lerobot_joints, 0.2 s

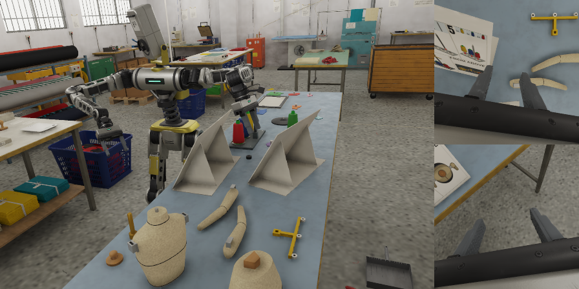R joints 80 39 -98 106 65 -35 18, 487 -12 156, 37 60 -71, 85 -52 1, 75. L joints 127 76 -123 71 -103 88 -112, 430 633 291, 10 36 -93, 97 -26 0, 46. Torso joints 454. Base. Camera 1600 968 712, -86 -36 -37, -37 93 -6
{"right_j1.pos": 80.2, "right_j2.pos": 38.7, "right_j3.pos": -97.7, "right_j4.pos": 106.1, "right_j5.pos": 65.2, "right_j6.pos": -35.4, "right_j7.pos": 18.4, "right_grip.pos": 69, "left_j1.pos": 127.2, "left_j2.pos": 75.6, "left_j3.pos": -123.1, "left_j4.pos": 71.5, "left_j5.pos": -103.3, "left_j6.pos": 87.6, "left_j7.pos": -112.0, "left_grip.pos": 42, "t1.pos": 453.9, "forward.pos": 0.0, "left.pos": 0.0, "turn_left.pos": 0.0}

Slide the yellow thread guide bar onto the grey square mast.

{"right_j1.pos": 80.2, "right_j2.pos": 38.7, "right_j3.pos": -97.6, "right_j4.pos": 106.3, "right_j5.pos": 64.9, "right_j6.pos": -35.5, "right_j7.pos": 18.7, "right_grip.pos": 69, "left_j1.pos": 127.4, "left_j2.pos": 75.9, "left_j3.pos": -123.1, "left_j4.pos": 71.8, "left_j5.pos": -103.4, "left_j6.pos": 87.7, "left_j7.pos": -112.0, "left_grip.pos": 42, "t1.pos": 453.9, "forward.pos": 59.4, "left.pos": 0.0, "turn_left.pos": 0.0}
